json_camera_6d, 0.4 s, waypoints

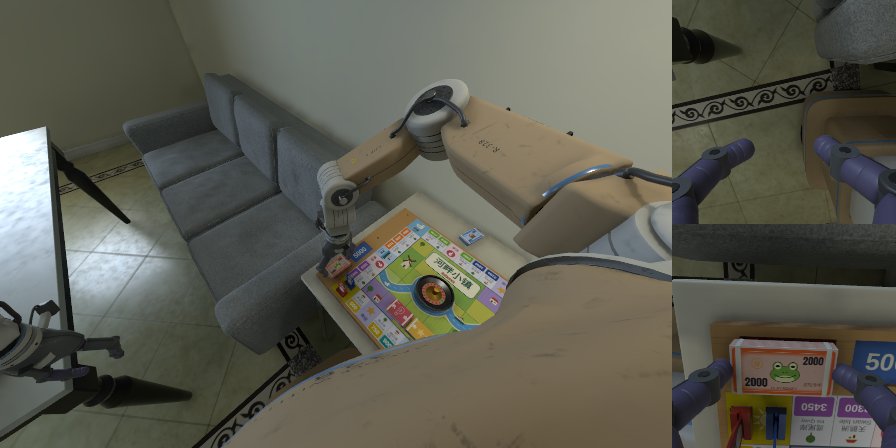R 3 121 670, 0 63 77, 76 -50 41, 72, tips 0 -45 146, 0 43 147. L -484 282 456, 0 63 78, 87 -39 31, 43, tips 0 30 146, 0 -30 147. Base. Camera 639, 0 -63 -78
{"right": {"position": [0.003, 0.121, 0.670], "rotation": [-0.646, -0.591, 0.483, 0.764, -0.500, 0.408], "gripper": 0.072, "thumb": [0.000, -0.045, 0.146], "index": [0.000, 0.043, 0.147]}, "left": {"position": [-0.484, 0.282, 0.456], "rotation": [-0.499, -0.672, 0.548, 0.867, -0.387, 0.315], "gripper": 0.043, "thumb": [0.000, 0.030, 0.146], "index": [0.000, -0.030, 0.147]}, "base": [0.000, 0.000, 0.000]}

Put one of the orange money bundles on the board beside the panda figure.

{"right": {"position": [0.006, 0.121, 0.671], "rotation": [-0.645, -0.591, 0.483, 0.764, -0.500, 0.408], "gripper": 0.057, "thumb": [0.000, -0.032, 0.145], "index": [0.000, 0.025, 0.145]}, "left": {"position": [-0.483, 0.282, 0.456], "rotation": [-0.487, -0.679, 0.549, 0.873, -0.382, 0.303], "gripper": 0.044, "thumb": [0.000, 0.030, 0.146], "index": [0.000, -0.030, 0.147]}, "base": [0.000, 0.000, 0.001]}
